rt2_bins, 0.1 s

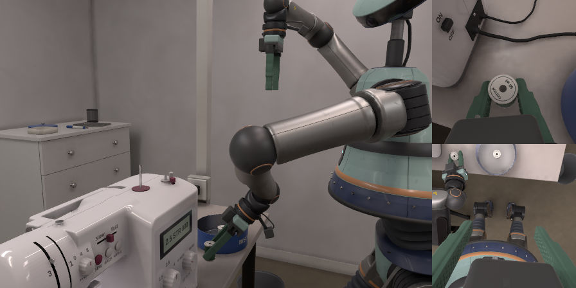R 347 -15 492, 0 0 -100, 0 -100 0, 80. L 458 194 51, 61 23 -76, 34 -94 -1, 29. Camera 145 942 488, 36 -92 -17, -93 -37 1

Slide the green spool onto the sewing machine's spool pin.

0 128 128 128 128 128 128 0 128 130 146 128 128 128 255
